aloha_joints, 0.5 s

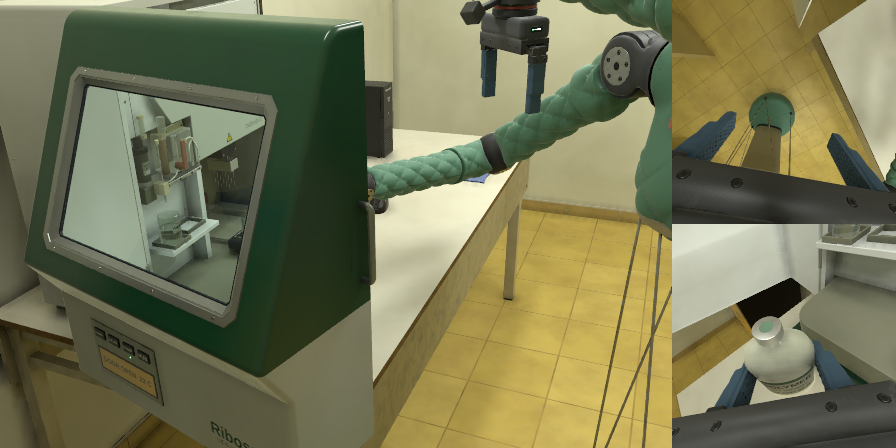R joints 3 55 -10 110 40 -38 18, 781 -495 206, 85 17 -51, 19 -98 0, 61. L joints 111 30 -82 120 -65 96 -87, 543 -20 626, 0 0 -100, 0 -100 0, 110. Torso joints 802. Camera 1130 858 879, -29 -87 -41, -94 34 -4
[1.935, 0.522, -1.435, 2.099, -1.141, 1.676, -1.520, 1.00, 0.054, 0.968, -0.169, 1.919, 0.702, -0.663, 0.306, 0.56, 0.802]

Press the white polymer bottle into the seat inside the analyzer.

[1.935, 0.522, -1.435, 2.100, -1.141, 1.676, -1.517, 1.00, 0.211, 0.768, -0.102, 1.864, 0.323, -0.984, 0.558, 0.47, 0.803]
